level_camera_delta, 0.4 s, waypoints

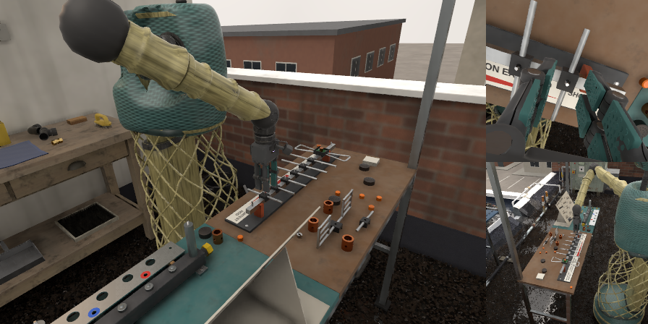R 50 491 847, 1 100 0, -60 0 -80, 35. Base. Camera 616, -2 44 90, 100 5 0

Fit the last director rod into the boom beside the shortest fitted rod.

R559471484500469500501 B500500500
